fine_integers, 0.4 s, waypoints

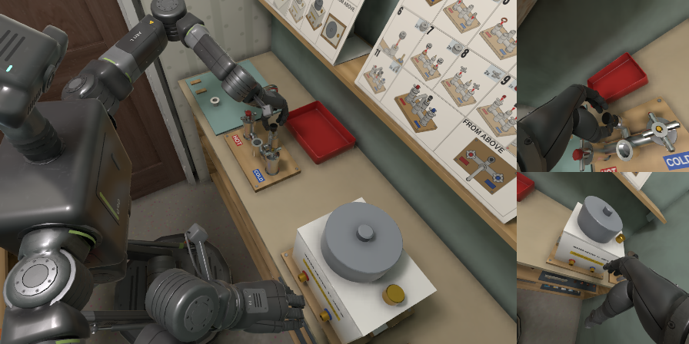R 363 -293 237, 0 0 -100, 100 0 0, 96, tips 15 -12 123, 21 106 124, 4 106 125, -13 107 122, -28 104 102. L 495 248 134, 0 0 -100, -91 -41 0, 31, tips 15 -24 125, 24 -69 125, 6 -70 126, -10 -40 65, -21 -39 59. Base. Camera 347 -406 834, 8 56 -82, 99 -17 -2
36263,-29344,23654,-22183,-22173,12,9600,1494,-1206,12305,2111,10566,12423,395,10634,12532,-1254,10670,12162,-2816,10437,10222,49467,24751,13413,26387,-16970,-12,3068,1463,-2375,12482,2366,-6919,12536,626,-6967,12560,-1006,-3985,6549,-2142,-3877,5942,0,0,0

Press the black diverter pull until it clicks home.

36270,-29349,23651,-22189,-22178,12,9600,1492,-1200,12307,2112,10562,12425,393,10631,12533,-1256,10666,12164,-2816,10434,10224,49334,24831,14394,26387,-16975,-12,1030,1472,-3527,12487,2368,-6007,12542,625,-5869,12567,-1008,-3993,6599,-2064,-3872,5881,-4,3,2
